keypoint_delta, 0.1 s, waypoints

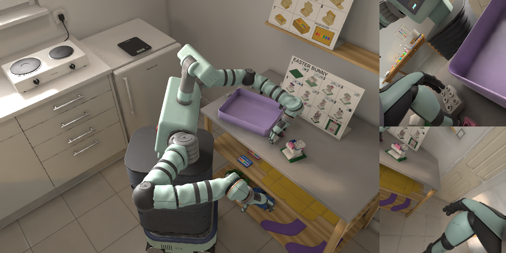R 197 1086 664, 0 100 0, 100 0 8, 81, tips 13 -10 103, 18 89 104, 3 90 105. L 393 1275 1200, 0 100 0, 77 0 64, 60, tips 13 -3 104, 18 -76 105, 3 -76 105. Base. Camera 1298, -3 70 72, 100 5 0

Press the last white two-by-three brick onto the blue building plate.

R498501501503500497503499498t500500500i500500500m500500500 L499502501496499497503499502t500497500i500502500m500502500 B500500500
